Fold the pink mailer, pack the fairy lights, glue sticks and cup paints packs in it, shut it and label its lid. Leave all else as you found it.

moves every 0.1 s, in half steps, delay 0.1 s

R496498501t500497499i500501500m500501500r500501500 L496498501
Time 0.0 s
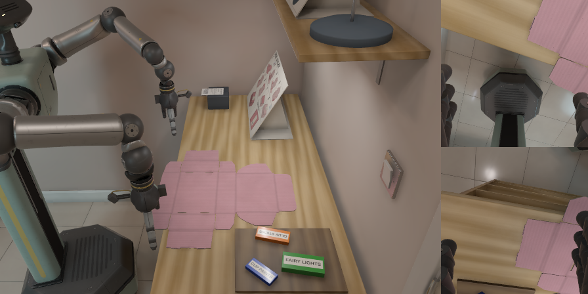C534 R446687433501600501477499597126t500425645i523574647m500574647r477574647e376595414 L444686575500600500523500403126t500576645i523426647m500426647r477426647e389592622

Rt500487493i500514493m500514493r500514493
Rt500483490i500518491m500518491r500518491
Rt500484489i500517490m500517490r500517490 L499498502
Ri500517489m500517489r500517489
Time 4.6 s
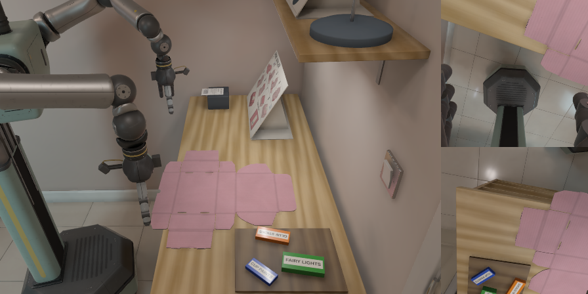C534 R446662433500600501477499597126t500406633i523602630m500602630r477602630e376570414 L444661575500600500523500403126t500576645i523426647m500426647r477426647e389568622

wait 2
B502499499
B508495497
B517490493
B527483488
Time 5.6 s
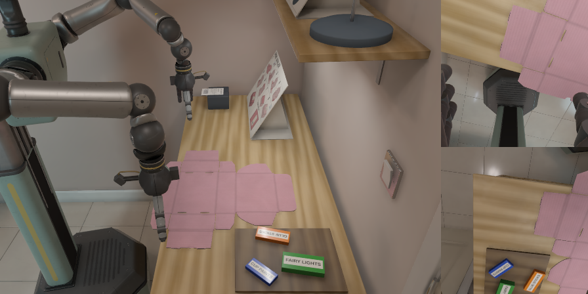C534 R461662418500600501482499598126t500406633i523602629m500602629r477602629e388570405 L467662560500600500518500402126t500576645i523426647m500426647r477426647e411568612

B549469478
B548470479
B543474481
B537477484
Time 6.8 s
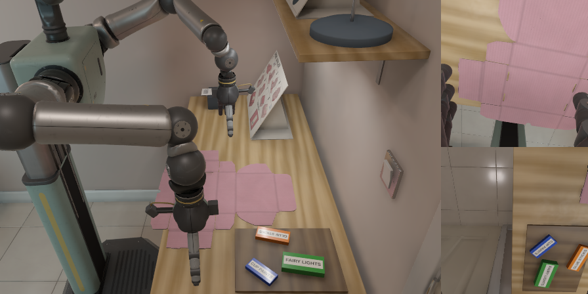C534 R483661390501600501492499600126t500406633i523603629m500603629r477603629e411570382 L503661531501600499508499400126t500576645i523426647m500426647r477426647e457567586

hold
hold
hold
hold
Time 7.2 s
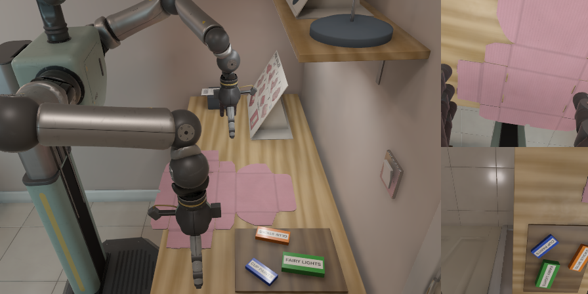C534 R484662389500600501492499600126t500406633i523603629m500603629r477603629e411570382 L504662530500600500508500400126t500576645i523426647m500426647r477426647e458568586

hold
hold
R496500500500502500500i500502498m500502498r500502498
R492502499
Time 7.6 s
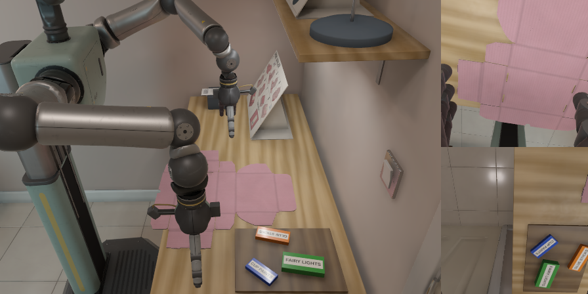C534 R483662389501600501492499600126t500406633i523603629m500603629r477603629e411570382 L504662530500600500508500400126t500576645i523426647m500426647r477426647e458568586

R490502497502504498500
R486504497504508498500
R482508495504510500500e492506495
R480512494504512500500e490504495
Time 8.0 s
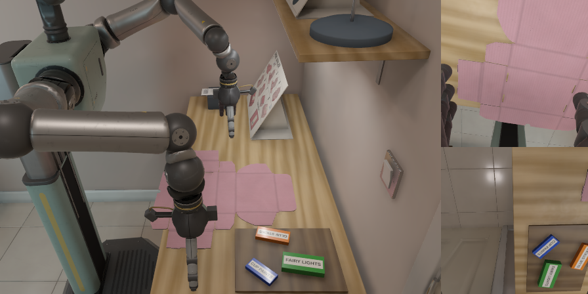C534 R482663389501600503497497600126t500406633i523603629m500603629r477603629e409572381 L504662530500600500508500400126t500576645i523426647m500426647r477426647e458568586

R482514499504512498500e486512493
R480520500506514498500e483522489
R478522502508516499500e483526489
R477526506510516501500e483526489
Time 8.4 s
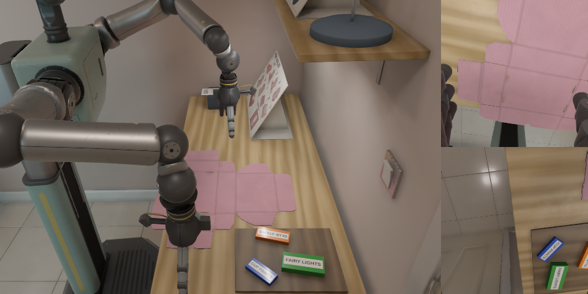C534 R478667388502600507507493599126t500406633i523603629m500603629r477603629e405576379 L504662530500600500508500400126t500576645i523426647m500426647r477426647e458568586

R477530514510516501500e485532489
R478536522512516501500
R480538529514516501500
R483542537514516503500e491550489
